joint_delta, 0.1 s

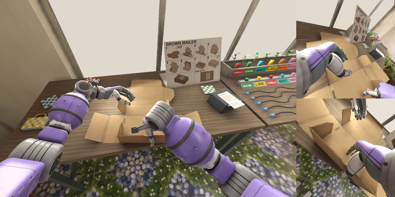R joints 50 16 -47 111 18 -99 38, 418 -9 29, -26 -6 -96, 93 24 -26, 51, tips 15 4 125, 15 95 125, 6 45 64, -10 42 57. L joints 64 20 -19 58 86 -71 5, 592 88 93, -34 -82 -46, -94 29 16, 38, tips 15 -20 124, 21 -73 125, 4 -73 125, -13 -74 122. Torso joints 444. Base. Head -1 45. Camera 161 -1 531, 71 -1 -71, -1 -100 0

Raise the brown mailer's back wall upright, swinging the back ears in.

R499497498480509491496499t500497500i500494501m500499503r500499503 L488499518494506519567501t500500500i500500500m500500500r500500500 B500500500
